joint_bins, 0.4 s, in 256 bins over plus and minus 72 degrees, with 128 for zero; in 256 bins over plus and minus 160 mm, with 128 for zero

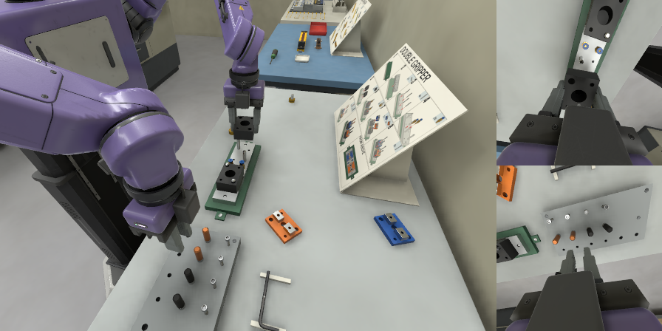R joints 150 36 19 119 -38 -61 57, 439 -246 122, 0 0 -100, -1 -100 0, 19. L joints 138 17 37 110 -31 -61 -11, 453 104 122, 0 0 -100, -99 -15 0, 52. Torso joints 772. Base. Camera 606 -409 471, -20 71 -68, 96 27 0

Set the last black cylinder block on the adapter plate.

128 128 128 128 128 128 128 52 123 125 128 128 122 133 126 113 128 128 128 128
